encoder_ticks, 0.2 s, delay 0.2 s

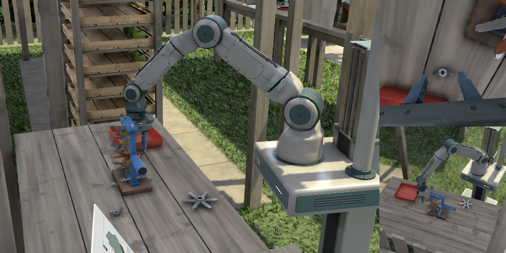R joints 32 50 3 87 -3 43 28, 563 -296 45, 0 0 -100, 83 55 0, 56. Torso joints 509. Camera 668 1321 791, -17 -91 -38, -98 18 1
2416,2615,2081,3035,2010,2542,2370,56,509

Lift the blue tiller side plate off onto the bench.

2392,2507,2061,3025,2036,2657,2437,50,509
